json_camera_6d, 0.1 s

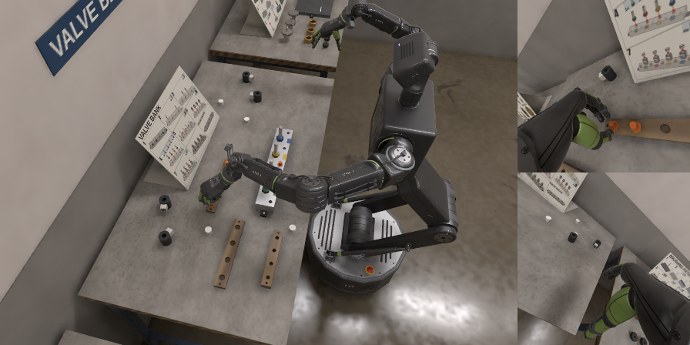R 309 -572 1683, 2 60 80, -97 -18 15, 96, tips 15 -12 123, 23 106 124, 6 106 125, -10 40 66, -21 39 60. L -173 98 1382, -4 62 78, 96 -20 21, 19, tips 15 -30 124, 24 -64 125, 6 -64 126, -10 -41 65, -22 -39 60. Base. Camera 1212, -1 -61 -80
{"right": {"position": [0.309, -0.572, 1.683], "rotation": [-0.236, 0.776, -0.584, -0.972, -0.179, 0.155], "gripper": 0.096, "thumb": [0.015, -0.012, 0.123], "index": [0.023, 0.106, 0.124], "middle": [0.006, 0.106, 0.125], "ring": [-0.010, 0.040, 0.066], "little": [-0.021, 0.039, 0.060]}, "left": {"position": [-0.173, 0.098, 1.382], "rotation": [-0.290, -0.756, 0.587, 0.956, -0.202, 0.212], "gripper": 0.019, "thumb": [0.015, -0.030, 0.124], "index": [0.024, -0.064, 0.125], "middle": [0.006, -0.064, 0.126], "ring": [-0.010, -0.041, 0.065], "little": [-0.022, -0.039, 0.060]}, "base": [0.000, 0.000, 0.000]}

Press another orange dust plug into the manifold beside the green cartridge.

{"right": {"position": [0.308, -0.572, 1.683], "rotation": [-0.236, 0.777, -0.583, -0.972, -0.180, 0.154], "gripper": 0.096, "thumb": [0.015, -0.012, 0.123], "index": [0.023, 0.106, 0.124], "middle": [0.005, 0.106, 0.125], "ring": [-0.010, 0.040, 0.066], "little": [-0.021, 0.039, 0.060]}, "left": {"position": [-0.175, 0.106, 1.396], "rotation": [-0.290, -0.757, 0.586, 0.956, -0.202, 0.212], "gripper": 0.012, "thumb": [0.015, -0.034, 0.124], "index": [0.024, -0.060, 0.125], "middle": [0.006, -0.059, 0.125], "ring": [-0.010, -0.041, 0.065], "little": [-0.021, -0.039, 0.059]}, "base": [0.000, 0.000, 0.000]}
